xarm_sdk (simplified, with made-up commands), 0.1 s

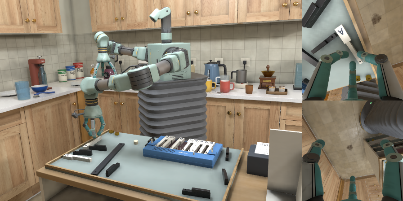R 375 -253 277, 0 0 -100, 0 100 0, 142, tips 0 -82 147, 71 41 147, -71 41 147. L 517 245 57, 1 0 -100, 76 -65 0, 24, tips 0 21 146, 17 -10 146, -17 -10 146. Base. Camera 618 1488 505, -30 -93 -23, -95 32 -4
right.set_servo_cartesian([374.6, -253.3, 276.6, 179.9, -0.1, 180.0])
right.set_gripper_position(850)
right.move_thumb(0.0, -81.8, 146.7)
right.move_index(70.7, 40.8, 146.7)
right.move_middle(-70.7, 40.8, 146.7)
left.set_servo_cartesian([516.6, 245.0, 57.4, 179.8, -0.3, 49.4])
left.set_gripper_position(144)
left.move_thumb(0.0, 21.3, 146.0)
left.move_index(16.8, -9.7, 146.0)
left.move_middle(-16.9, -9.6, 145.6)
base.move(0.0, 0.0, 0.0)

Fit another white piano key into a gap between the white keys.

right.set_servo_cartesian([374.9, -253.3, 276.5, 179.9, -0.1, 180.0])
left.set_servo_cartesian([516.4, 244.5, 56.1, 179.7, -0.3, 49.3])
left.set_gripper_position(171)
left.move_thumb(0.0, 21.7, 145.9)
left.move_index(19.4, -11.0, 146.9)
left.move_middle(-19.4, -11.2, 146.5)
base.move(0.1, 0.0, 0.0)
